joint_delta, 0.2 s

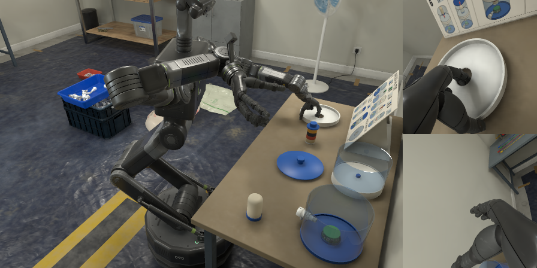R joints 26 119 8 138 -124 97 8, 374 -465 531, 95 -28 -16, -31 -92 -22, 96, tips 15 -12 123, 21 106 124, 4 106 125, -13 107 122, -28 104 102. L joints 52 43 -54 76 -147 66 -124, 598 347 17, -5 -3 -100, -91 -42 6, 79, tips 15 -1 124, 23 -95 126, 6 -96 125, -10 -40 66, -21 -39 60. Torso joints 249. Base. Camera 348 -1226 940, -18 81 -56, 98 20 -3

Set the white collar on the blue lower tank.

L504503501504510508495489t501487502i500502502m500505501r500500499l500500499 B500500500
